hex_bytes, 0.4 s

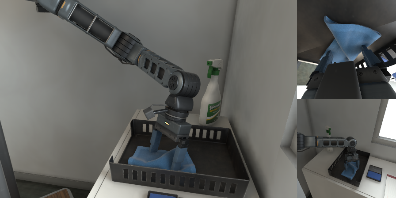R 54 384 524, -21 97 -15, 58 0 -82, 94. Camera 410, 1 36 93, 100 -2 0

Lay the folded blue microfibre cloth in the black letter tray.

81580960F7E985D7C2094
